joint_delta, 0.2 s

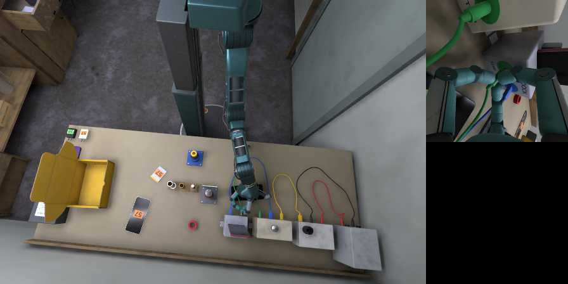R joints 77 25 78 16 -74 50, 201 -589 42, -12 -80 -58, -72 -33 61, 8, tips 0 -12 136, 9 5 136, -12 7 136. Torso joints 674. Base. Camera 55 -591 1072, -2 30 -95, 99 11 1

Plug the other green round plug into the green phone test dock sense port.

R501504493501502498492t500506496i499499500m507492493 B500500500
